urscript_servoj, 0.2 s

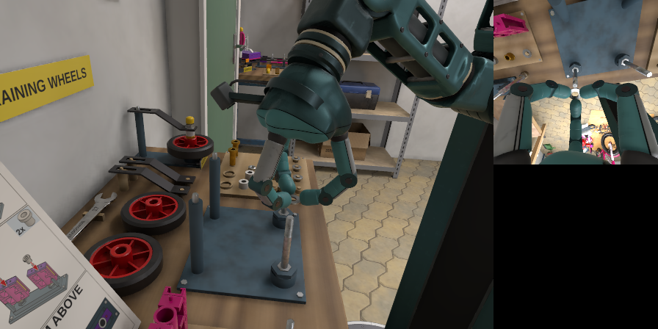R joints 13 -4 125 18 -85 156, 397 -39 123, 0 0 -100, -97 -26 0, 16, tips 0 -17 136, 14 8 137, -14 8 137. Torso joints 815. Base. Camera 615 217 329, -46 -78 -43, -87 49 4
servoj([0.2282, -0.0642, 2.1796, 0.3102, -1.4828, 2.7256])
rq_move(228)
set_thumb([0.000, -0.017, 0.136])
set_index([0.014, 0.008, 0.137])
set_middle([-0.014, 0.008, 0.137])
set_torso([0.815])
set_base([0.000, 0.000, 0.0000])

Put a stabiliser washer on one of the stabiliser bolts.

servoj([0.2238, -0.0796, 2.1467, 0.3094, -1.4368, 2.7144])
rq_move(253)
set_thumb([0.000, -0.015, 0.134])
set_index([0.009, 0.005, 0.133])
set_middle([-0.009, 0.005, 0.133])
set_base([0.000, 0.000, 0.0001])
